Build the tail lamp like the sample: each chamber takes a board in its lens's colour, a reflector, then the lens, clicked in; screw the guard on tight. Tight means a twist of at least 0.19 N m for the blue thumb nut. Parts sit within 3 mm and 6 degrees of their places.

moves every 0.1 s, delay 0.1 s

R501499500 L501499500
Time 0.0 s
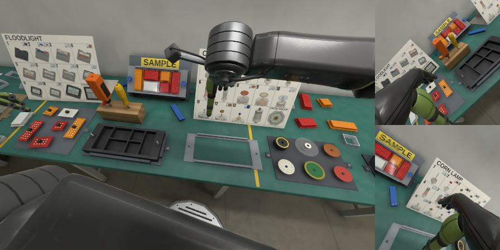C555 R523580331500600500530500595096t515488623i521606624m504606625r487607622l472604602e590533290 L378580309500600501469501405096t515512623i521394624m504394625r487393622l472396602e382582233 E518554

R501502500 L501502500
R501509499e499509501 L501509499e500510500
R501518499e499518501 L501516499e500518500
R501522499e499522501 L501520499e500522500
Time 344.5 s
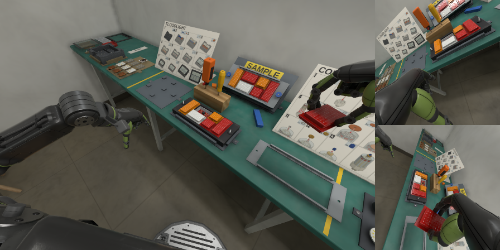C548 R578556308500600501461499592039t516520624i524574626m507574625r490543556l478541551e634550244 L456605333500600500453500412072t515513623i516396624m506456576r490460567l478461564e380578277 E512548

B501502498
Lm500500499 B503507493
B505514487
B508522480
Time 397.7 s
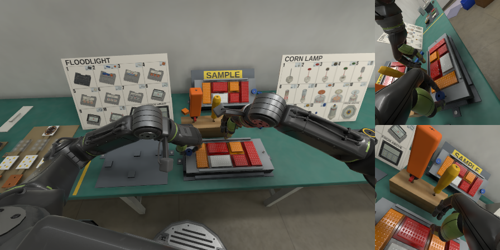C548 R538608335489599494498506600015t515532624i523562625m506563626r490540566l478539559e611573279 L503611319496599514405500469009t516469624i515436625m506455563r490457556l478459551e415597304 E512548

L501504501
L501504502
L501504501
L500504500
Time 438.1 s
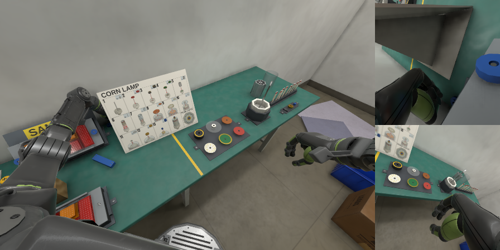C548 R586605307500600500498500600015t515532624i523562625m506563626r490540566l478539559e636559224 L396646390466587535406469487000t521456580i517452625m506456575r490460566l477461560e405590301 E512548

L496499497498501503500
L495499497498501503500
L495500498499500504500
L495500498499500504500
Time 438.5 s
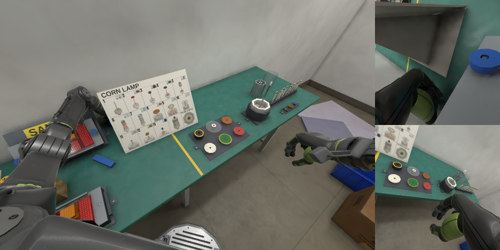C548 R586605307500600500498500600015t515532624i523562625m506563626r490540566l478539559e636559224 L393646389462586533407464489000t521456580i517452625m506456575r490460566l477461560e405589302 E512548

L496500497498499503500
L496499497498499503500
L496499498499499503500
L495499498499498503500
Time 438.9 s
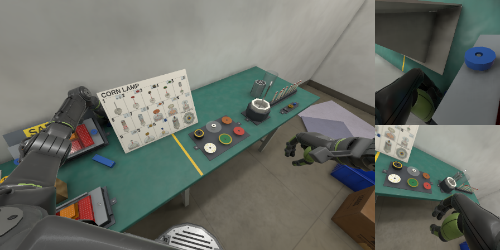C548 R586605307500600500498500600015t515532624i523562625m506563626r490540566l478539559e636559224 L391646389458585531410459490000t521456580i517452625m506456575r490460566l477461560e405588303 E512548

L495500497498498503500
L496500497498498503500
L498500498
L499499499
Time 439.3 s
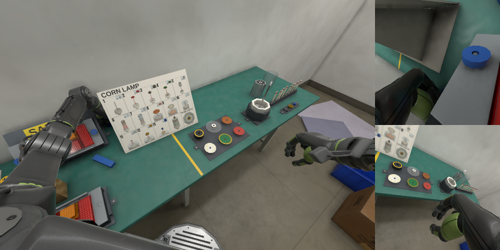C548 R586605307500600500498500600015t515532624i523562625m506563626r490540566l478539559e636559224 L389647388453584527412454488000t521456580i517452625m506456575r490460566l477461560e405588303 E512548

hold
L500499499500499500500
hold
hold
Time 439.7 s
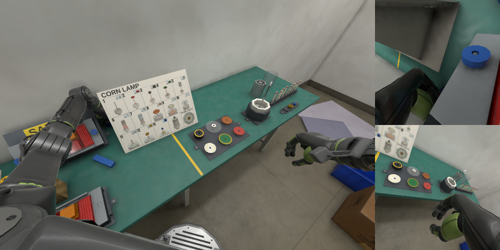C548 R586605307500600500498500600015t515532624i523562625m506563626r490540566l478539559e636559224 L388647388452584527412454487000t521456580i517452625m506456575r490460566l477461560e405588303 E512548

L500499499
L500502499500501500500
L500504499
L500504499
L500504499500501500500
